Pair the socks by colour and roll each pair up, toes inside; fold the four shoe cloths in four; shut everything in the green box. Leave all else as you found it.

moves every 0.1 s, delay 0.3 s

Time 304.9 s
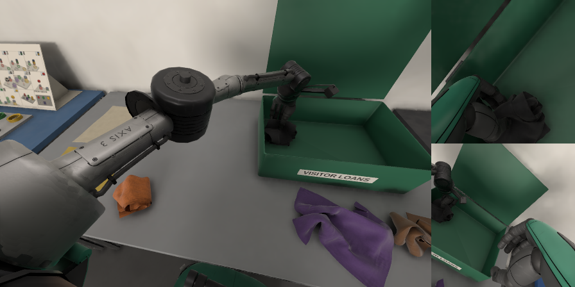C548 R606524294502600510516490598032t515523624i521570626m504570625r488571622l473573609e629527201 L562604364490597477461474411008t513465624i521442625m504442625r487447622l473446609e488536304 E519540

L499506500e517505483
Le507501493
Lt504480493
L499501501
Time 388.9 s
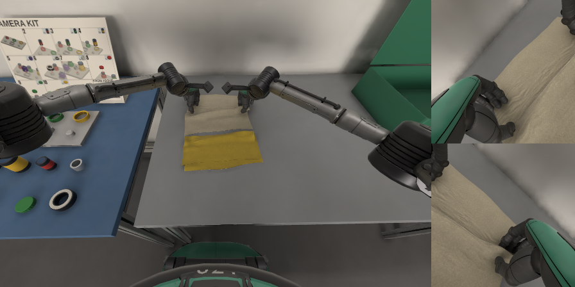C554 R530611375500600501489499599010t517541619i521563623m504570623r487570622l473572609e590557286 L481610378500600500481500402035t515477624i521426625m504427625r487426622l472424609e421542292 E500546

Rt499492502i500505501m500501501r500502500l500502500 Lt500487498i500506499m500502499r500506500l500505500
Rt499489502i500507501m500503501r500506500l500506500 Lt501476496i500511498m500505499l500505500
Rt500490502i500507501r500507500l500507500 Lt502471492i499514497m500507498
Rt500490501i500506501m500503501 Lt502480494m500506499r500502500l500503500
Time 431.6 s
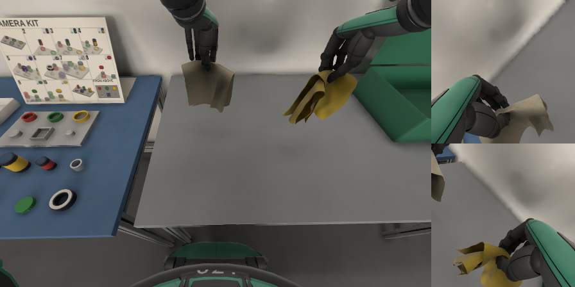C554 R566546331500600501479500598000t514542622i521557625m504558625r487553622l472555609e628529251 L499549344501600501482501402000t514458622i521443625m504443625r487446622l472445609e415509287 E500546

L501497496500495500500
hold
hold
hold
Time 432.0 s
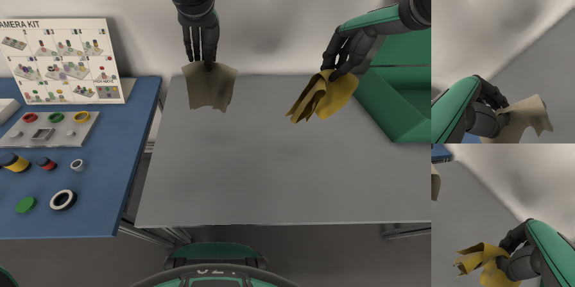C554 R566546331500600500480500598000t514542622i521557625m504558625r487553622l472555609e628529251 L500546341500600500498500400000t514458622i521443625m504443625r487446622l472445609e418506288 E500546

hold
hold
hold
hold
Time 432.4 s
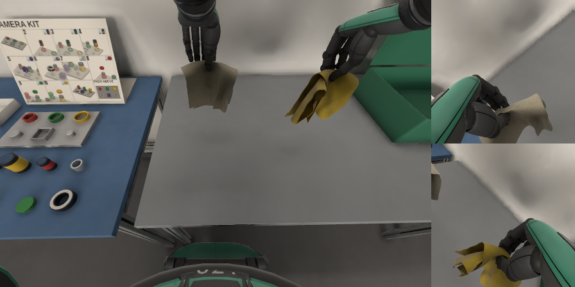C554 R566546331500600500480500598000t514542622i521557625m504558625r487553622l472555609e628529251 L500546341500600500499500400000t514458622i521443625m504443625r487446622l472445609e418506288 E500546

hold
hold
hold
hold
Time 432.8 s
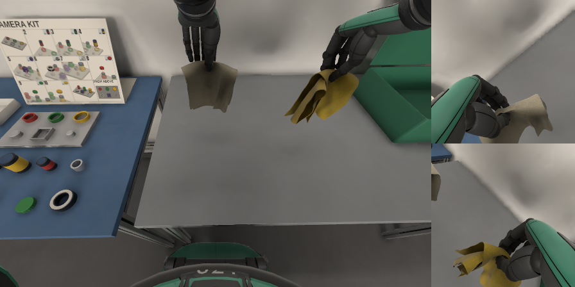C554 R566546331500600500480500598000t514542622i521557625m504558625r487553622l472555609e628529251 L500546341500600500499500400000t514458622i521443625m504443625r487446622l472445609e418506288 E500546

L500499499500499500500
hold
hold
hold
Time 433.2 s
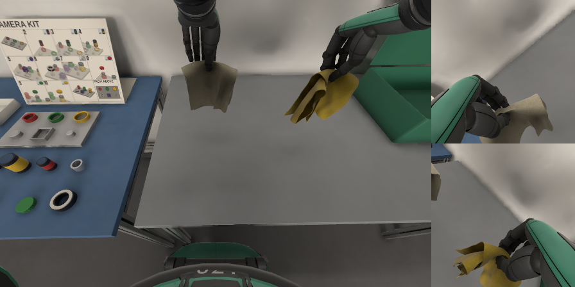C554 R566546331500600500480500598000t514542622i521557625m504558625r487553622l472555609e628529251 L500546341500600500500500400000t514458622i521443625m504443625r487446622l472445609e418506288 E500546

hold
hold
hold
hold
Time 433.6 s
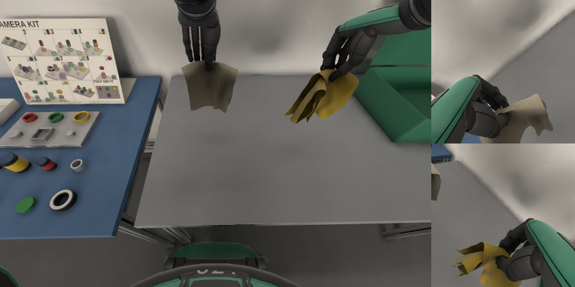C554 R566546331500600500480500598000t514542622i521557625m504558625r487553622l472555609e628529251 L500546340500600500500500400000t514458622i521443625m504443625r487446622l472445609e418505288 E500546

hold
hold
hold
hold
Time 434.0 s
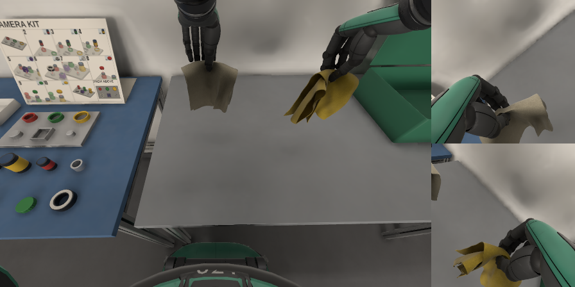C554 R566546331500600500480500598000t514542622i521557625m504558625r487553622l472555609e628529251 L500546340500600500500500400000t514458622i521443625m504443625r487446622l472445609e418505288 E500546

hold
B500495500
B500485499
R502500500500501501500 B500473499
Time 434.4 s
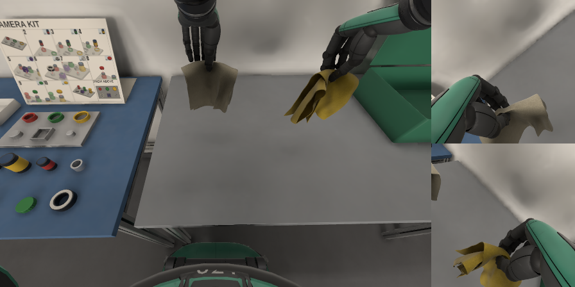C554 R566546331500600500480500598000t514542622i521557625m504558625r487553622l472555609e628529251 L500546340500600500500500400000t514458622i521443625m504443625r487446622l472445609e418505288 E500546

B500462498
B500454498
L504500500500500501500 B500450498
B500448498
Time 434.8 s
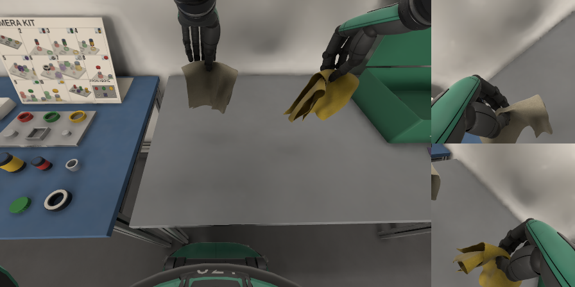C554 R567546331501600500480500598000t514542622i521557625m504558625r487553622l472555609e630529251 L500546340501600500500500400000t514458622i521443625m504443625r487446622l472445609e420505288 E500546

B500449498
B500453498
B499460498
B499469498
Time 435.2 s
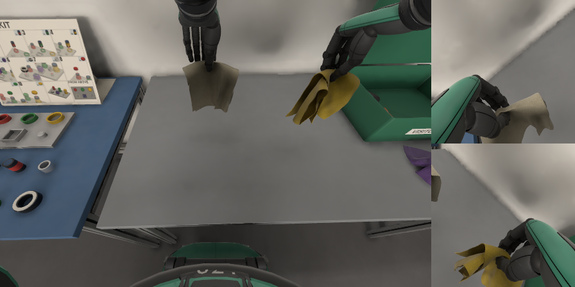C554 R566546331500600500481500598000t514542622i521557625m504558625r487553622l472555609e628529251 L500546340500600500500500400000t514458622i521443625m504443625r487446622l472445609e418505288 E500546

B500479499
B501490499
B501496500
B501494499
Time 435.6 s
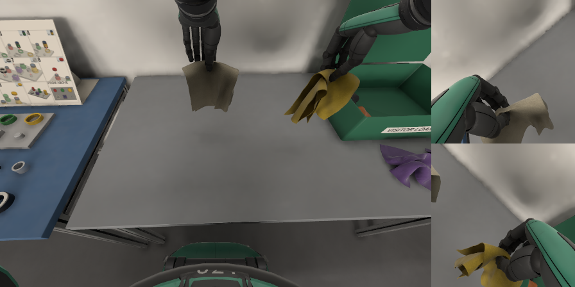C554 R566546331499600500481499598000t514542622i521557625m504558625r487553622l472555609e627529251 L500546340499600500500500400000t514458622i521443625m504443625r487446622l472445609e418505289 E500546

B502486499
B503478498
B503472498
B504467498
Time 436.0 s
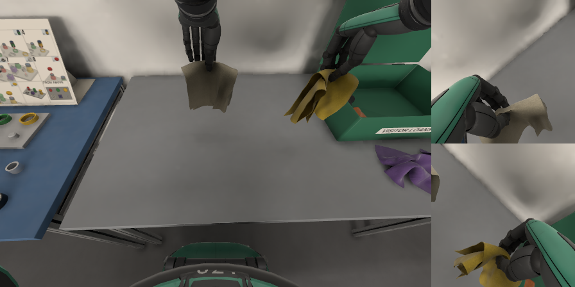C554 R566546331500600500481500598000t514542622i521557625m504558625r487553622l472555609e630529251 L500546341500600500500500400000t514458622i521443625m504443625r487446622l472445609e421505288 E500546

B505462498
B506457497
B506453496
B507448496
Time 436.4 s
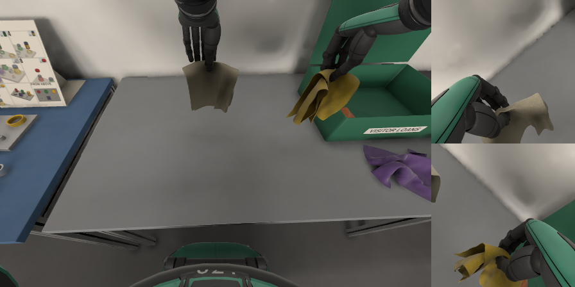C554 R566546331500600500481499598000t514542622i521557625m504558625r487553622l472555609e630529251 L500546340500600500500500400000t514458622i521443625m504443625r487446622l472445609e421505289 E500546

B508444496
L501499500 B508441496
B508438496
B509436495
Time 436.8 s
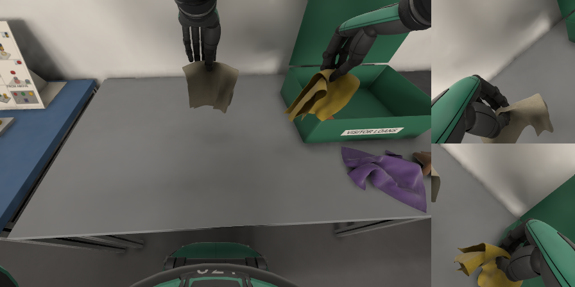C554 R566546331500600500481500598000t514542622i521557625m504558625r487553622l472555609e628529251 L500546340500600500500500400000t514458622i521443625m504443625r487446622l472445609e419505288 E500546

B509435495
B509434495
B509433496
B509433495
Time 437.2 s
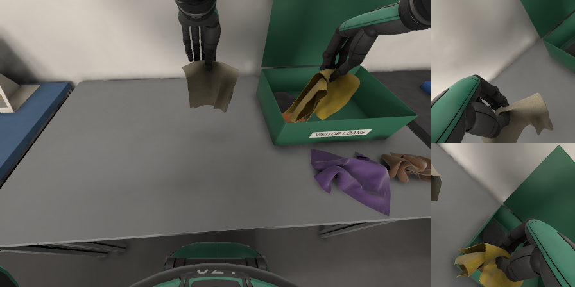C554 R566546331500600500481499598000t514542622i521557625m504558625r487553622l472555609e632529251 L500546341500600500500500400000t514458622i521443625m504443625r487446622l472445609e422505289 E500546

B508434495
B508436495
B508438496
B508441496
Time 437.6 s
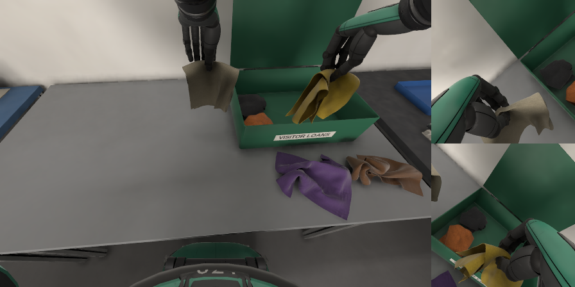C554 R566546331500600500481500598000t514542622i521557625m504558625r487553622l472555609e631529251 L500546341500600500500500400000t514458622i521443625m504443625r487446622l472445609e422505289 E500546

B508444496
B507448496
B507452496
B506456497
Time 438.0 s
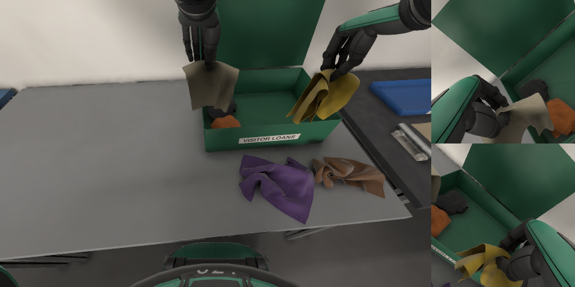C554 R566546331499600500481499598000t514542622i521557625m504558625r487553622l472555609e631529251 L500546341500600500500500400000t514458622i521443625m504443625r487446622l472445609e421505289 E500546

B505461497
B504467498
B504473498
B503479499
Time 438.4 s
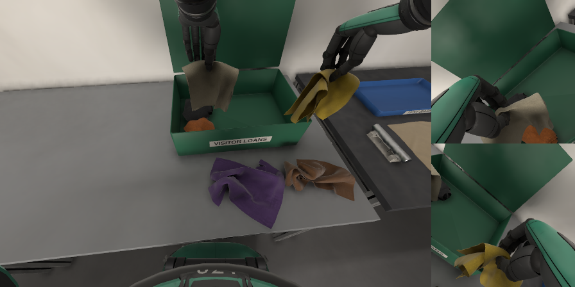C554 R566546331499600500481499598000t514542622i521557625m504558625r487553622l472555609e627529251 L500546341500600500500500400000t514458622i521443625m504443625r487446622l472445609e418505288 E500546

B502485499
B501491499
R498499499
hold
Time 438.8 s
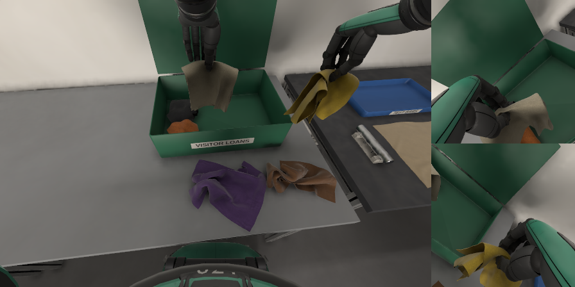C554 R566546331499600500481499598000t514542622i521557625m504558625r487553622l472555609e627529251 L500546341500600500500500400000t514458622i521443625m504443625r487446622l472445609e418505288 E500546

hold
hold
hold
hold
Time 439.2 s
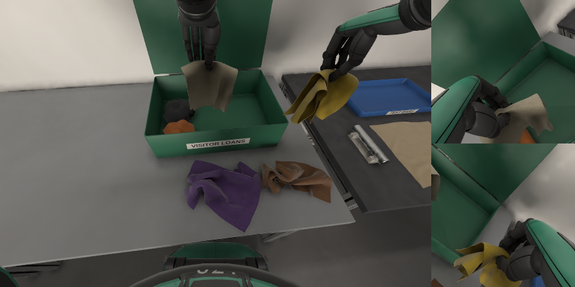C554 R566546331500600500481499598000t514542622i521557625m504558625r487553622l472555609e628529251 L500546341500600500500500400000t514458622i521443625m504443625r487446622l472445609e419505288 E500546

hold
hold
hold
hold
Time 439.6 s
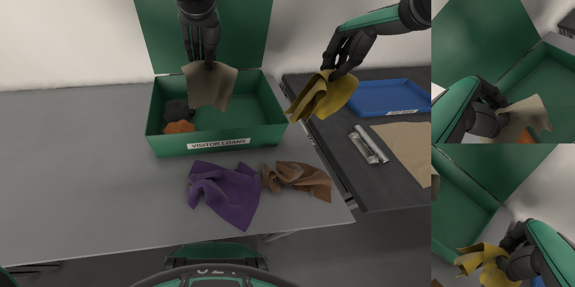C554 R566546331500600500481500598000t514542622i521557625m504558625r487553622l472555609e628529251 L500546341500600500500500400000t514458622i521443625m504443625r487446622l472445609e418505288 E500546

hold
hold
hold
hold
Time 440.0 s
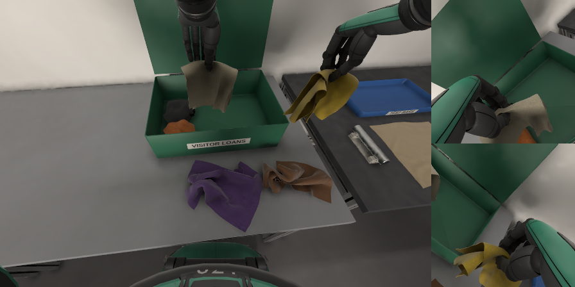C554 R566546331500600500481500598000t514542622i521557625m504558625r487553622l472555609e628529251 L500546341500600500500500400000t514458622i521443625m504443625r487446622l472445609e419505288 E500546

hold
hold
hold
hold
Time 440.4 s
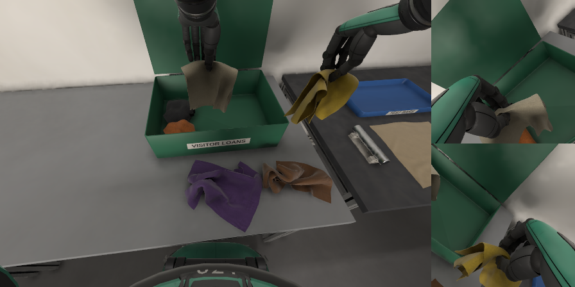C554 R566546331500600500481500598000t514542622i521557625m504558625r487553622l472555609e628529251 L500546341500600500500500400000t514458622i521443625m504443625r487446622l472445609e419505288 E500546

hold
hold
hold
hold
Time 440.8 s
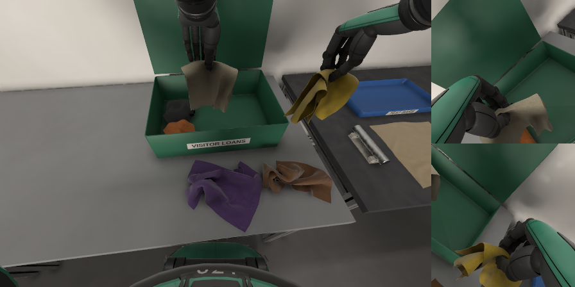C554 R566546331500600500481500598000t514542622i521557625m504558625r487553622l472555609e628529251 L500546341500600500500500400000t514458622i521443625m504443625r487446622l472445609e419505288 E500546

hold
hold
hold
hold
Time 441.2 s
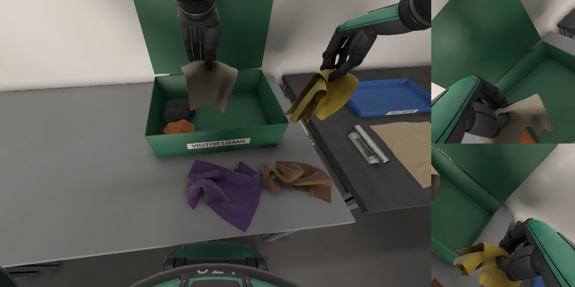C554 R566546331500600500481500598000t514542622i521557625m504558625r487553622l472555609e628529251 L500546341500600500500500400000t514458622i521443625m504443625r487446622l472445609e419505288 E500546

hold
hold
L512518501500497500500
L522537502500494500500
L518547501
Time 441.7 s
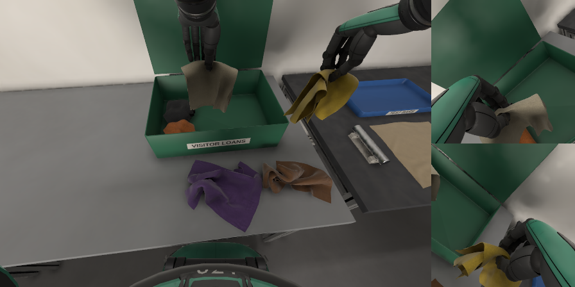C554 R566546331500600500481500598000t514542622i521557625m504558625r487553622l472555609e628529251 L500546341500600500500500400000t514458622i521443625m504443625r487446622l472445609e419505288 E500546

L507546500e505515506
L500545498
L498542498
L499536500499500500500
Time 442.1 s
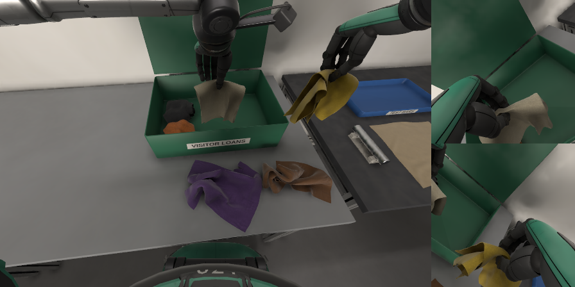C554 R566546331500600500481500598000t514542622i521557625m504558625r487553622l472555609e627529251 L506562341500600500506500400000t514458622i521443625m504443625r487446622l472445609e424510292 E500546

L500529503498500500500
L500521509497500500500
L498515513496500500500
L497510517496500499500e505504502
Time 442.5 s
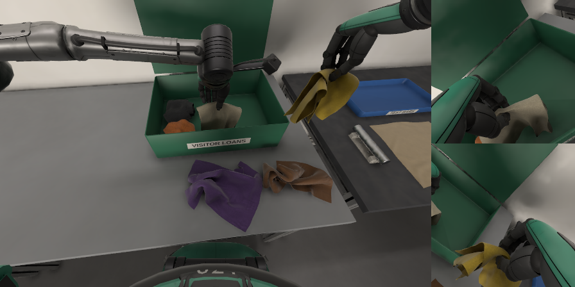C554 R566546331500600500481499598000t514542622i521557625m504558625r487553622l472555609e628529251 L506578341500600499506499400000t514458622i521443625m504443625r487446622l472445609e425517294 E500546

L497508520496500499500e506503502
L497508522496500500500
L497509521496500500500
L497509521495500500500
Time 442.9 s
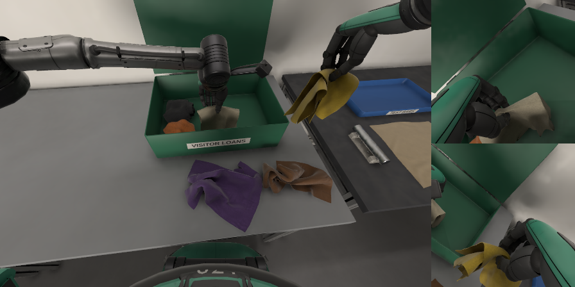C554 R566546331500600500481499598000t514542622i521557625m504558625r487553622l472555609e628529251 L505585348501600492506492400000t514458622i521443625m504443625r487446622l472445609e428521295 E500546

L497510522495500500500
L498513522495500499500
L497515522496500499500
L497517522496500500500
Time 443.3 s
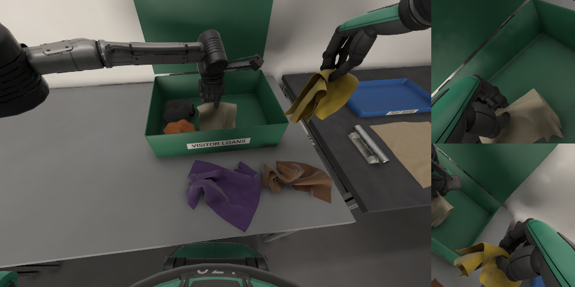C554 R566546331500600500481500598000t514542622i521557625m504558625r487553622l472555609e628529251 L504590357500599484506484401000t514458622i521443624m504443625r487446622l472445609e432525297 E500546

L498518522495500500500
L498518521496500500500
L498518520497500500500
L497517518497500500500
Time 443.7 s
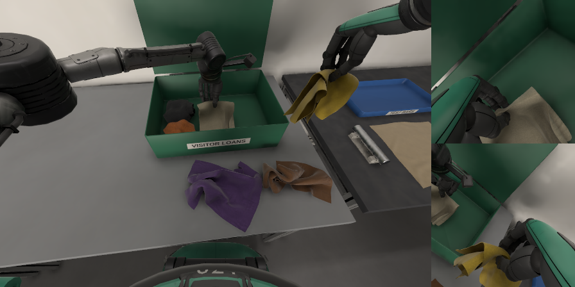C554 R566546331500600500481500598000t514542622i521557625m504558625r487553622l472555609e628529251 L503597367501597476505476403000t514458622i521443624m504443625r487446622l472445609e440531298 E500546

L497516516497500500500
L498513513
L499510510
L499506508
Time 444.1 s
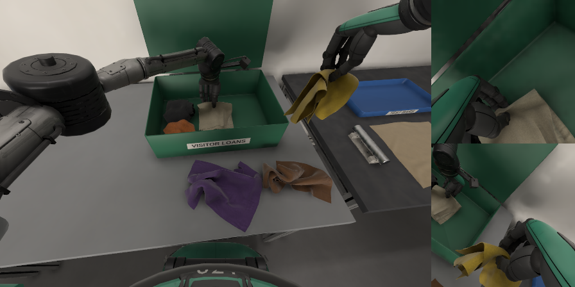C554 R566546331500600500481500598000t514542622i521557625m504558625r487553622l472555609e628529251 L502605374502596470505470405000t514458622i521443624m504443625r487446622l472445609e451537298 E500546

L499505505
hold
hold
hold
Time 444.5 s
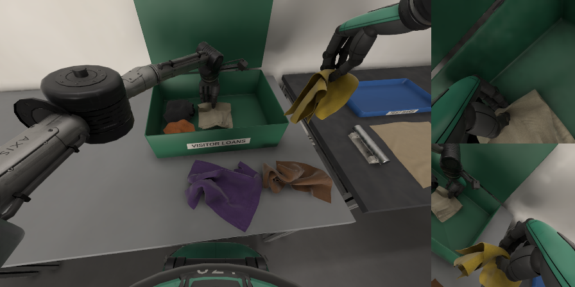C554 R566546331500600500481500598000t514542622i521557625m504558625r487553622l472555609e628529251 L502608378502595470505470405000t514458622i521443624m504443625r487446622l472445609e457539297 E500546

hold
hold
L500499501
hold
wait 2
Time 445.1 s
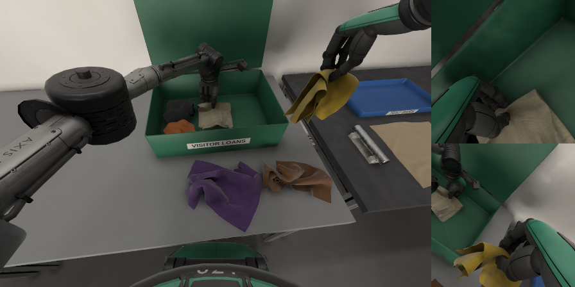C554 R566546331500600500481500598000t514542622i521557625m504558625r487553622l472555609e628529251 L502609378502596471505471405000t514458622i521443624m504443625r487446622l472445609e458540297 E500546

L499499501501500500500t502493498
L499499502503500500500t502497499i500503499m500501500r500498500l500498500
L500498503505500500500t501506501i500497500m500496500r500493500l500493500
L500498503506500500500t501509502i500496501m500496501r500493500
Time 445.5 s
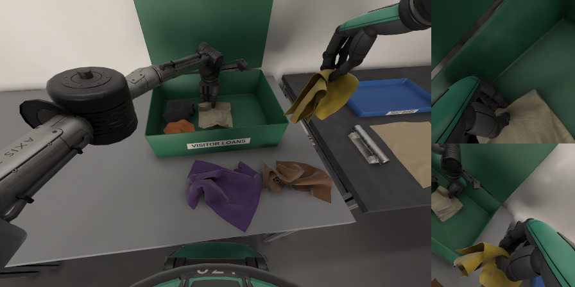C554 R566546331500600500481500598000t514542622i521557625m504558625r487553622l472555609e628529251 L502609378502596471505471405000t514458622i521443624m504443625r487446622l472445609e458540297 E500546

L499498504507500501500t500515502i500490501m500491501r501491500l500489500
L499499504507500501500t500508502i500496501m500497501r500496500l500495500
L499498504508500500500t500509501i500493500m500493500r500492500l501492500
L500497503508500500500t500502500i500499500m500499500r500497500l501498500
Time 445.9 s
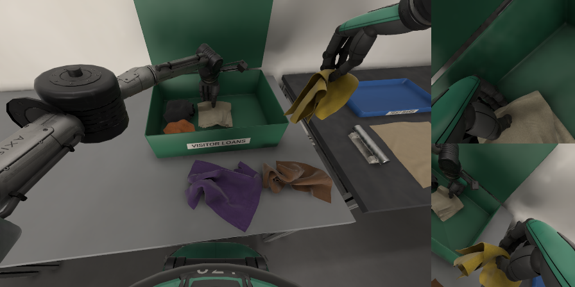C554 R566546331500600500481500598000t514542622i521557625m504558625r487553622l472555609e628529251 L502608380501598479505479402013t515466624i521439625m504438625r487439621l472437609e453539298 E500546

L499494503507500500500t500506500i500493500m500493500r500493500l500493500
L500492502506500500500t500501500i500499500m500499500r500499500l500499500
L500488501506500500500t500506500i500494500m500494500r500494500l500494500
L500484499505500500500t500501500i500499500m500499500r500499500l500499500
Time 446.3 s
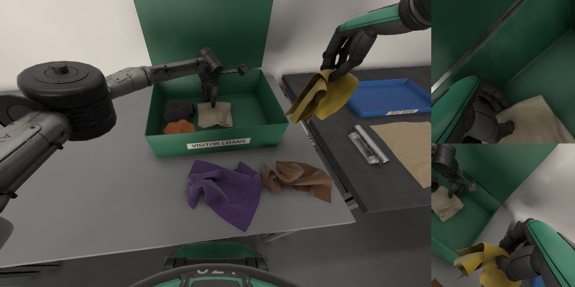C554 R566546331500600500481500598000t514542622i521557625m504558625r487553622l472555609e628529251 L501607382500599489506489401024t515473625i521434625m504433626r487433622l473431609e450538298 E500546

L500476498504500500500t500507500i500493500m500494500r500493500l500494500e489484501
L500469497503500500500m500495500l500495500
L500470496502501500500
L499473495
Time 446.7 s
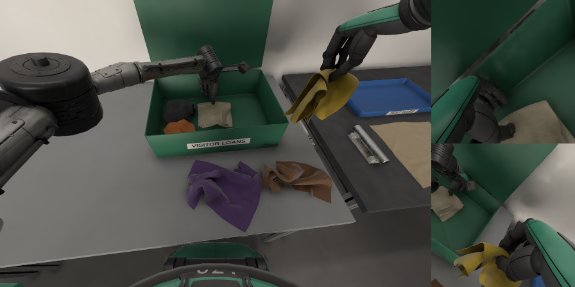C554 R566546331500600500481500598000t514542622i521557625m504558625r487553622l472555609e628529251 L501601383500600498506498400033t515477625i521429626m504429626r487428622l472426609e445536298 E500546

L498472494500502500500
L496469492499502500500
L493467487499503500500e483481497
L489466482499503500500e476479494
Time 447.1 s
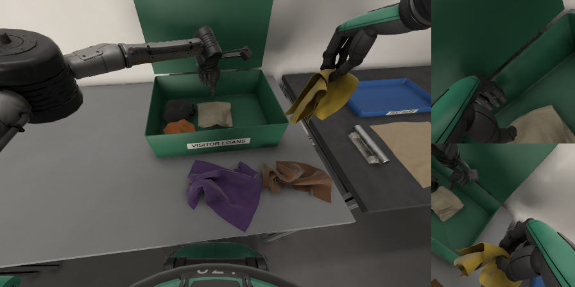C554 R566546331500600500481500598000t514542622i521557625m504558625r487553622l472555609e628529251 L501587381500600501504501400043t515482625i521424626m504424626r487423622l472421609e439527298 E500546

L485467477499503500500e471480491
R499500500 L482470473500503500500
R493500503 L479474469500503500500
R486500506 L476479466499503500500
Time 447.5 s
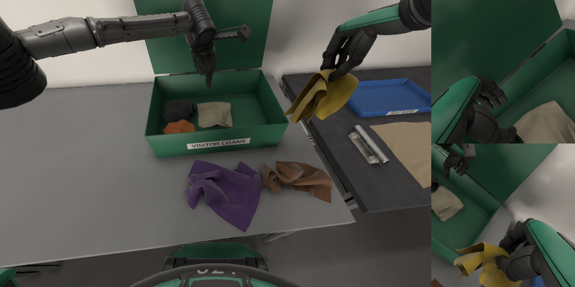C554 R566546331500600500481500598000t514542622i521557625m504558625r487553622l472555609e628529251 L497575375500600500500500400043t515482625i521424626m504424626r487423622l472421609e432521296 E500546

R480500509 L473483465498503500500
R477500510 L472486464498504500500
R475500512500501500500 L471490464499504500500
R474500513 L471493465499503500500e464498472
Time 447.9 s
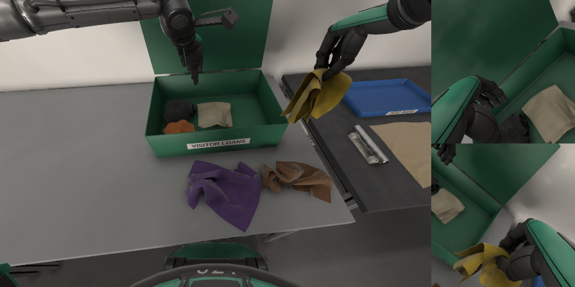C554 R561547334500600500481500598000t514542622i521557625m504558625r487553622l472555609e625531257 L487563359500600501495501400043t515482625i521424626m504424626r487423622l472421609e413515288 E500546

R473501513 L471495467499503500500e467500471
R473501512 L472497470499503500500e470503471
R474501512 L473499473499503500500e473505471
R476500511 L475500476
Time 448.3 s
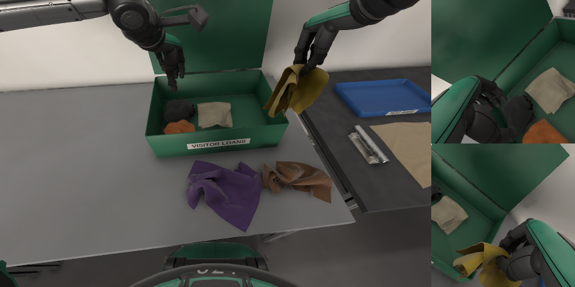C554 R552547338500600500481500598000t514542622i521557625m504558625r487553622l472555609e621532265 L476560346500600501491501400043t515482625i521424626m504424626r487423622l472421609e401515280 E500546

R479500509500501500500 L477501480499502500500
R484500507 L481501484499502500500
R491500504 L489501491
L497500497
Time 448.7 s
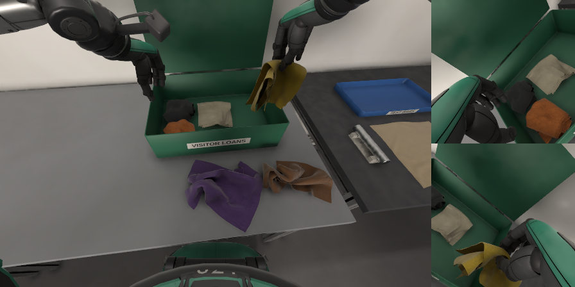C554 R541547343500600500482500598000t514542622i521557625m504558625r487553622l472555609e613532275 L465559335500600501487501401043t515482625i521424626m504424626r487423622l472421609e389516267 E500546

hold
hold
hold
hold
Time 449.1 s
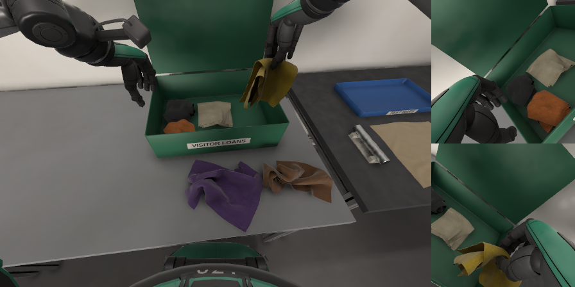C554 R537547345500600500482500598000t514542622i521557625m504558625r487553622l472555609e609532279 L461559332500600500486500401043t515482625i521424626m504424626r487423622l472421609e385518261 E500546

hold
hold
R500500500
hold
